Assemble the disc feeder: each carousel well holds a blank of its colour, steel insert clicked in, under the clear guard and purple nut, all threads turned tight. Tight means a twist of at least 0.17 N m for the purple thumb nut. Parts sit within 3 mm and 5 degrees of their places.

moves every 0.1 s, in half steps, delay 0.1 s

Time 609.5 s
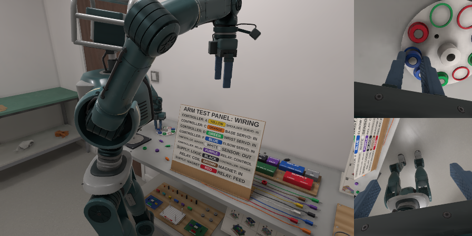C521 R540540425500600501504501400110e494500367 L470671623501600501595500469024e442555590

L500512500
L500510500
L500508500
hold
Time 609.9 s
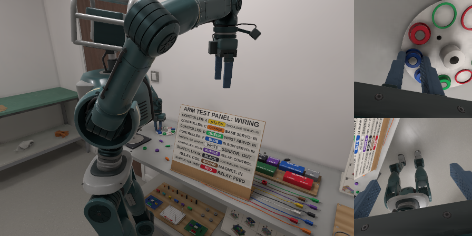C521 R540540424500600501504501400110e494500367 L469673623500600501595500469024e443556590

hold
L500496500
L500488500
L500486500
hold
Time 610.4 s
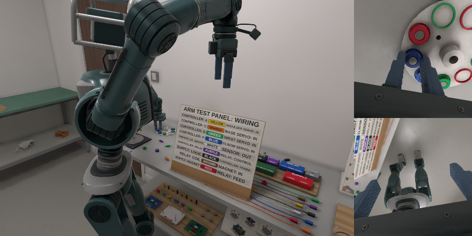C521 R540540425500600500504500400110e494501367 L469672623500600501595500469024e443555590

L500498500
hold
hold
L502504500
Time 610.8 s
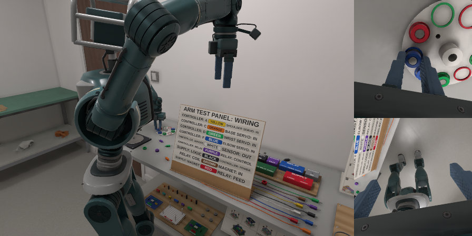C521 R540540425500600500504500400110e494500367 L469671623500600501595500469024e442555590

L502506500
L502510500
L500510500
L500508500
